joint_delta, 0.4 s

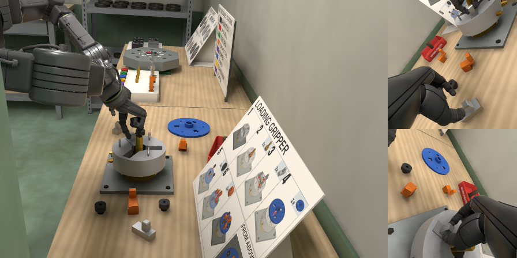R joints 89 18 -107 110 46 -66 75, 472 41 967, 2 -10 -100, 87 48 -3, 3, tips 12 29 104, 13 51 105, 5 37 53, -8 36 47, -19 36 43. L joints 93 81 -124 128 47 -33 38, 411 269 929, 0 0 -100, -87 49 0, 15, tips 13 -20 104, 13 -59 105, 5 -37 62, -8 -34 56, -18 -32 50. Torso joints 787. Base. Camera 538 -916 1447, 10 90 -43, 99 -7 7

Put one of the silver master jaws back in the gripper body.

R498499499497499502499503t500498500i500502500m500500500r500499501l500500500 L500499500499501501500501t500501500i500500500m500499500r500500500l500500499 B500500500
